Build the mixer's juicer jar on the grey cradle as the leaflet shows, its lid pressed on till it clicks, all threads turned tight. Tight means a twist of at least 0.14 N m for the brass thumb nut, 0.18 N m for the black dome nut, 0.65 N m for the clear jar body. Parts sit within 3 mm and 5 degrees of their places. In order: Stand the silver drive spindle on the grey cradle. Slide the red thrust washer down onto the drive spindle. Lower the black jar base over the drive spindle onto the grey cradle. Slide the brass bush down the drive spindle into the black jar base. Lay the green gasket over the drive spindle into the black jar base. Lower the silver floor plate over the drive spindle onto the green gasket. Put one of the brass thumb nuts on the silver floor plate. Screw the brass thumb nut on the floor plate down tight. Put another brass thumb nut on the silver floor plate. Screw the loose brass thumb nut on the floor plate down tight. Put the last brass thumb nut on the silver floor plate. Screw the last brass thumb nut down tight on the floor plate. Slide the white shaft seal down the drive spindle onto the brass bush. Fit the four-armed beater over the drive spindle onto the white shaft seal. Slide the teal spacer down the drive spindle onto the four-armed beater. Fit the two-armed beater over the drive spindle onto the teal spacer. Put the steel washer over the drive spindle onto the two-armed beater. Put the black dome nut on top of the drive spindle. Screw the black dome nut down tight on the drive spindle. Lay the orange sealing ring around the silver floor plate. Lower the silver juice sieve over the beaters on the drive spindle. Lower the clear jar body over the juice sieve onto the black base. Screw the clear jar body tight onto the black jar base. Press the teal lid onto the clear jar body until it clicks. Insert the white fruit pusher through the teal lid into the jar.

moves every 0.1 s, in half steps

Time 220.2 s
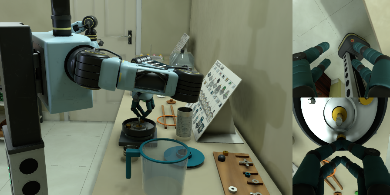C517 R499607533506599513409500541000t518496630i519507630m481504631r481493631e528554457 L432574613500600500584500446042t518529631i519471631m481471631r481529631e362549607

R505494495502556498500
R496492499502478498500
R487492503502414500500
R481496502500370500500
R479498502500350500500
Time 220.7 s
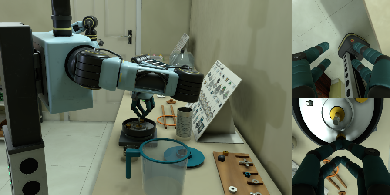C517 R498606533504599514404500529000t519496630i519507631m481504631r481493631e529553456 L432574613500600500584500446042t518529631i519471631m481471631r481529631e362549607

R478500497500342500500
R479498493502340500500
R480498488502340500500
R483498484502340500500t500507496i500488494m500488493r500512494
R486500479500340500500t500502499i500496498m500496497r500504498
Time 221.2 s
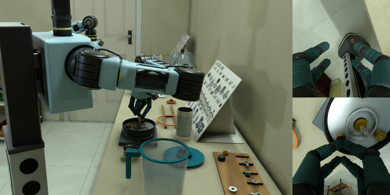C517 R494606532489599510432500427000t519496630i519507631m481504631r481493631e529552456 L432574613500600500584500446042t518529631i519471631m481471631r481529631e362549607

R490502479500350500500
R493506484500390500500t500502499i500496498m500496498
R498512491500446500500i500496498r500504498
R502512500500524500500t500502499e501498496
R504508509500590500500
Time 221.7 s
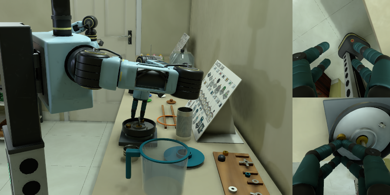C517 R492607530486599501492500400000t519495631i519508631m481505631r481493631e529551458 L432574613500600500584500446042t518529631i519471631m481471631r481529631e362549607

R507508514502634500500t500506497i500491496m500490495r500510495
R511506515502654502500t500510495i500485492m500484491r500516491
R516506512502660502500i500484492m500484491r500516492
R519506508502662502500i500485493
R520506502502662500500t501510496i500485493m500484492
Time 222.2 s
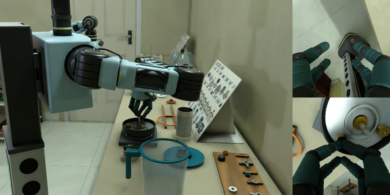C517 R495607533494599513411500455000t518496630i519507630m481504630r481494630e529552456 L432574613500600500584500446042t518529631i519471631m481471631r481529631e362549607

R519506498502662500500
R520506494502662500500t501511496i500484493m500483492r500516492
R517506489502654500500
R510506490502612500500e498508510
R506506493502566500500e499504506
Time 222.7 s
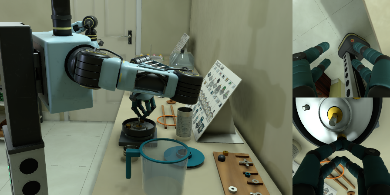C517 R499607533508599512413501549000t518496631i519507630m481504631r481493630e528555457 L432574613500600500584500446042t518529631i519471631m481471631r481529631e362549607

hold
hold
hold
hold
R496500499
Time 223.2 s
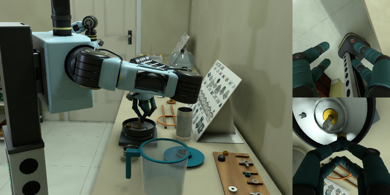C517 R500607532510599511424501565000t518496631i519507630m481504631r481493631e528555458 L432574613500600500584500446042t518529631i519471631m481471631r481529631e362549607

R496494499502494500500
R492492500502460500500
R489492504502420500500
R485496503500388500500
R483498503500374500500
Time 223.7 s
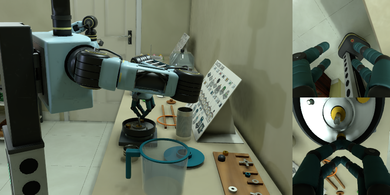C517 R498606533505599514406500535000t518496631i519507631m481504631r481493631e528554457 L432574613500600500584500446042t518529631i519471631m481471631r481529631e362549607

R482500500500370500500
R480498496502368500500
R481498492502368500500
R482498488502366500500t500505498i500492497m500492496r500508497
R484500486500366500500t500502499i500496498m500496498r500505498
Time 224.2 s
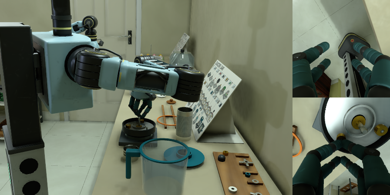C517 R494606533492599513416500446000t518496631i519507631m481504631r481493631e529553455 L432574613500600500584500446042t518529631i519471631m481471631r481529631e362549607

R487500485500366500500i500496498r500504498
R490500481500368500500i500496498m500496498
R494500482500374500500
R495506485500408500500t500502499e500494510
R498512491500456500500e501494506
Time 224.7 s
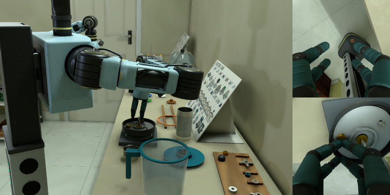C517 R492607530485599501491500400000t518495631i519508631m481505631r481492631e529552458 L432574613500600500584500446042t518529631i519471631m481471631r481529631e362549607

R502512500500528500500i500496498e501500494
R504508509500592500500m500496498
R507508514502634500500t500505497i500492496m500492495r500508496
R511508515502654500500t500506497i500490496m500490495r500510496
R516506512502660502500t501507497i500489495m500489494r500511495
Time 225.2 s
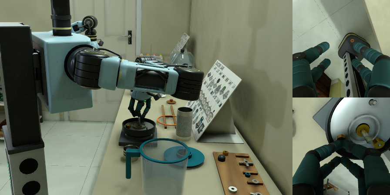C517 R494607532490599510430501428000t518496630i519507630m481505630r481493630e529552456 L432574613500600500584500446042t518529631i519471631m481471631r481529631e362549607

R518506510502662502500t501508497i500488495m500488494r500513494
R519506506502662502500i500487494m500486493r500514493
R520506500502662500500t501509496i500485494m500485493r500515493
R519506496502662500500t500510496i500483493m500483492r500517493
R518506492502654500500
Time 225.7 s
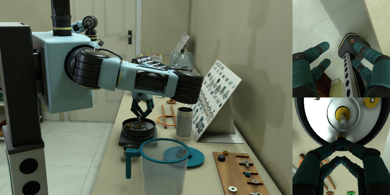C517 R498607533505599513405500531000t518496630i519507630m481504631r481493631e528554456 L432574613500600500584500446042t518529631i519471631m481471631r481529631e362549607

R514500493502612500500t500508497i500488495m500488494r500512495
R507494495502556498500m500487494r500513494
R498492500502478498500t501509496i500487494m500486493r500514493e503488497
R487492503502414500500t501510495i500485493m500484492r500515492
R481496502502370500500t500511495i500484492m500483491r500516492
